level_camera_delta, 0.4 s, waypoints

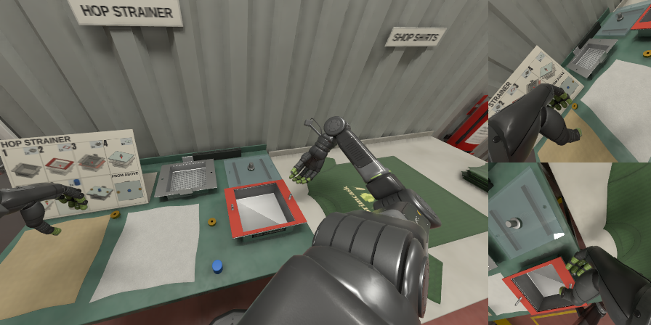R 196 437 457, -76 38 -52, 24 92 32, 38, tips 15 20 124, 21 74 126, 4 74 125, -13 74 122, -28 74 109. L -439 375 227, 0 100 0, -11 0 -99, 53, tips 15 -13 124, 21 -81 125, 4 -81 125, -12 -82 122, -27 -84 109. Base. Head -43 39. Camera 567, 1 64 77, 100 -1 0

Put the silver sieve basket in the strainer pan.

R409440521537456527553t501470500i500527500m500529500r501529499l500526495 L499500500500500500501t500500500i500500500m500500500r500500500l500500500 B500500500 E500500
